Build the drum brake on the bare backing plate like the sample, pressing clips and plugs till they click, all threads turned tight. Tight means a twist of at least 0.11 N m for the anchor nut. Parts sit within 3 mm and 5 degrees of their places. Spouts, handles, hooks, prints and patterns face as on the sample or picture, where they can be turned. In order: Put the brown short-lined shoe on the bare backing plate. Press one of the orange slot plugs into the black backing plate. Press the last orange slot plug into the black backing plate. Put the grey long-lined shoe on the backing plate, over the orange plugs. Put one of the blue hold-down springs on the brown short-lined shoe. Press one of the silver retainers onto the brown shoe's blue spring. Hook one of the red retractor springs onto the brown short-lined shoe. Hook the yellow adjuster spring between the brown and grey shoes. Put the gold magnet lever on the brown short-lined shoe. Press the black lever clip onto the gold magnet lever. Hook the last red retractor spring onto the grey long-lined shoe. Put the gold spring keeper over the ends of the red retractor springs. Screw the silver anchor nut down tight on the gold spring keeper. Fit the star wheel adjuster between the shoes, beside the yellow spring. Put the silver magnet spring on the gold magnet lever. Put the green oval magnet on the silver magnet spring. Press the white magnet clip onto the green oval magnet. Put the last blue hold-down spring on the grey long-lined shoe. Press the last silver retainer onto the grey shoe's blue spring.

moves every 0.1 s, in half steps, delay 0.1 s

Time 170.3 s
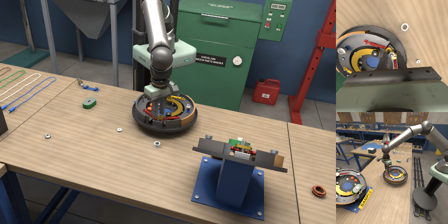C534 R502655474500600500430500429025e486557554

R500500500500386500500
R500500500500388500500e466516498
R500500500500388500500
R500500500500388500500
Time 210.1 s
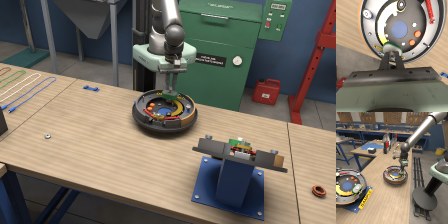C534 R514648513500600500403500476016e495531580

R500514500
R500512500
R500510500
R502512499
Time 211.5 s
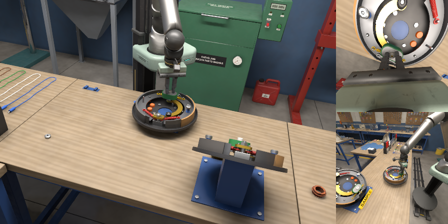C534 R514652513500600500403500476016e495533577

R502508499
R500502500
R500498500
hold
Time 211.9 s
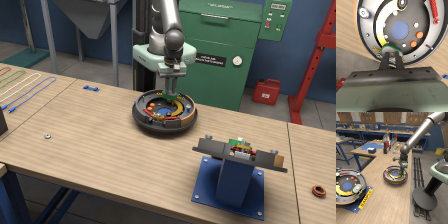C534 R514652513500600500403500476016e495533578

hold
hold
R500498500500500500510
R500498500500500500506
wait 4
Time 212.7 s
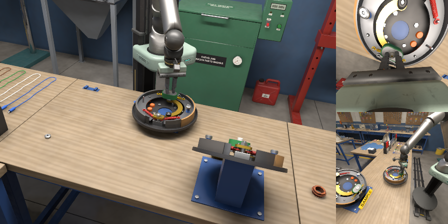C534 R514652513500600500403500476022e495532578

hold
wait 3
R498480501
R491462502500498500500
R457464509500484500500
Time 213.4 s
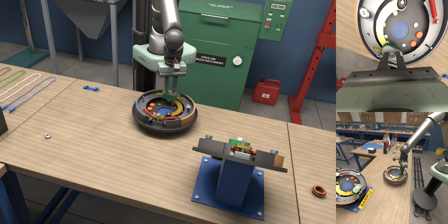C534 R514650513500600500403500476022e495532579

R419478518500468500512e456486535
R398490523500460500500
R393500524500456500500
R397516522500456500500
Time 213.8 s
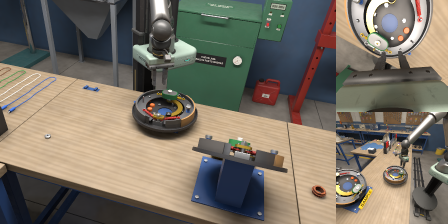C534 R498644517500600500410500456034e487528586

R402534523500460500500
R429562515501472502500
R460584510501484502500
R484584505500492500500
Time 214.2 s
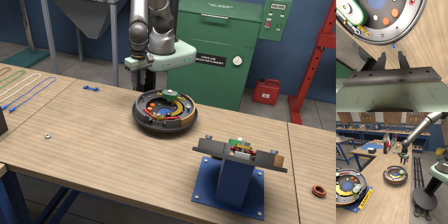C534 R478652521500600500426500433034e477531587

R496570501
R500548500
R502530499
R500512500
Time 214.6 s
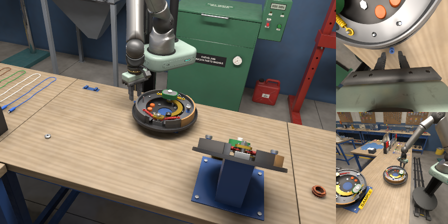C534 R476668522501600500429501430034e473538578

R500504500
hold
hold
hold
R500516500
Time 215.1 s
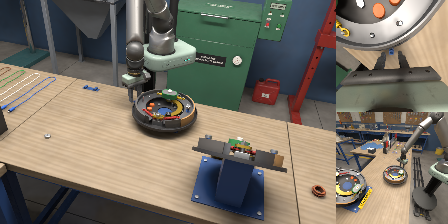C534 R476669522500600500428500430034e473539577

R500534500
R502534499
R500524500
R500512500
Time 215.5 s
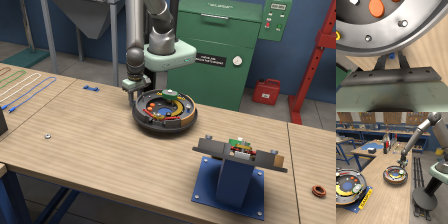C534 R476675522500600500429500430034e472542573

hold
hold
R500500500500500500466
hold
hold
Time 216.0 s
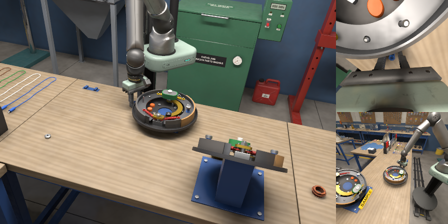C534 R476676522500600500428500430034e472543572

hold
hold
hold
R500480500
R500454500
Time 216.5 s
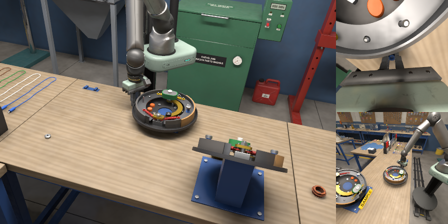C534 R476676522500600500428500430014e472543572

R504424495500498500500e503464545
R508406487500494500500e508460551
R519406468500486500500e513470535
R530422450500478500500e513488510
